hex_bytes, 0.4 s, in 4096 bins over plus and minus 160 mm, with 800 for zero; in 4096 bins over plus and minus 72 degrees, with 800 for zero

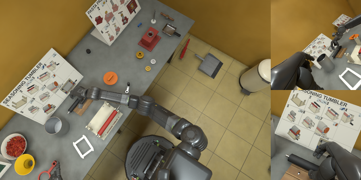R -395 1168 287, -31 93 -21, -82 -15 56, 42, tips 15 18 124, 24 75 125, 6 75 125, -10 40 66, -21 39 59. L -368 983 -139, -17 89 42, 34 46 -82, 72, tips 15 12 123, 15 -105 124, 6 -44 75, -10 -40 66, -21 -39 60. Base. Camera 1225, -1 96 29, 100 1 0

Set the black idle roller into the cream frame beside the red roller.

7B17E59208008008008F780080080080080080080080080080080080080080080080080080080080080040D800800800800800800800800800800800800800800800800800800
